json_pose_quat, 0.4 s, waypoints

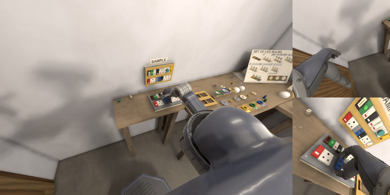R 434 -467 56, 4 -13 -99, 96 -26 7, 39, tips 14 20 124, 23 73 126, 6 73 125, -10 42 56, -22 41 51. L 390 321 314, 0 0 -100, -100 0 0, 96, tips 15 12 123, 21 -106 124, 4 -106 125, -13 -107 122, -28 -104 102. Base. Head -35 45. Camera 99 -47 587, 59 -40 -70, -57 -82 0
{"right": {"position": [0.434, -0.467, 0.056], "rotation": [0.062, 0.795, 0.604, -0.025], "gripper": 0.039, "thumb": [0.014, 0.020, 0.124], "index": [0.023, 0.073, 0.126], "middle": [0.006, 0.073, 0.125], "ring": [-0.010, 0.042, 0.056], "little": [-0.022, 0.041, 0.051]}, "left": {"position": [0.390, 0.321, 0.314], "rotation": [0.001, 0.707, -0.707, -0.001], "gripper": 0.096, "thumb": [0.015, 0.012, 0.123], "index": [0.021, -0.106, 0.124], "middle": [0.004, -0.106, 0.125], "ring": [-0.013, -0.107, 0.122], "little": [-0.028, -0.104, 0.102]}, "base": [0.000, 0.000, 0.000], "head": [-0.604, 0.778]}

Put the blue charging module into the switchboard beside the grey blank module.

{"right": {"position": [0.435, -0.472, 0.051], "rotation": [0.003, 0.796, 0.605, -0.001], "gripper": 0.024, "thumb": [0.016, 0.036, 0.121], "index": [0.023, 0.064, 0.123], "middle": [0.006, 0.064, 0.123], "ring": [-0.010, 0.043, 0.056], "little": [-0.021, 0.041, 0.051]}, "left": {"position": [0.389, 0.321, 0.315]}}
